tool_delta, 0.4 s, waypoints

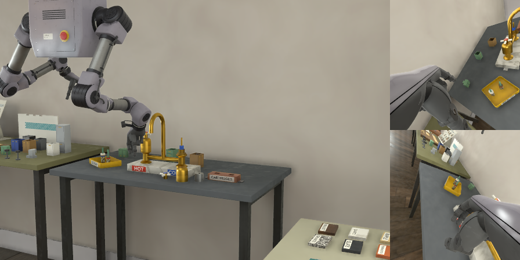R -291 434 2288, 0 100 0, -37 0 93, 37, tips 15 20 124, 23 73 125, 5 73 125, -11 40 66, -27 38 59. L -629 204 2663, 0 100 0, -85 0 -52, 71, tips 15 12 123, 26 -105 125, 5 -44 74, -11 -40 66, -27 -38 59. Base. Camera 561, 0 14 99, 100 0 0

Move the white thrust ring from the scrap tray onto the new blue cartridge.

R500501500500500500499t500500500i500501500m500501500r500500500l500500500 L499500499500500500501t500501500i500500500m500500500r500500500l500500500 B552581499
